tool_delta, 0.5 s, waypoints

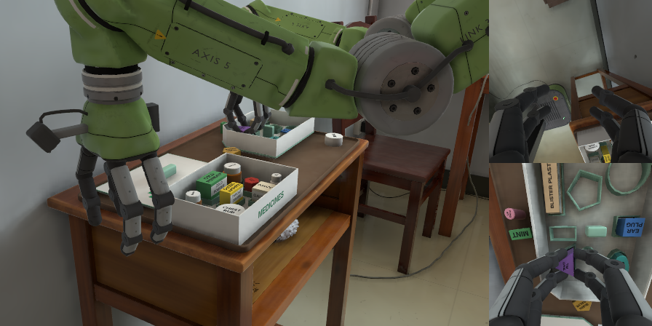R 10 359 1121, -6 100 5, 87 8 -49, 7, tips 19 -12 145, 18 11 145, -18 12 145, -18 -12 146. L -133 276 495, 0 100 0, -65 0 76, 64, tips 18 40 147, 18 -40 147, -18 -40 146, -18 40 146. Base. Camera 405, 1 37 93, 100 -2 0

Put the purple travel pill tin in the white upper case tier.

R500500505500500500515t499492501i500508501m500508501r500492501 L500500500t500500500m500500500r500500500 B500500500
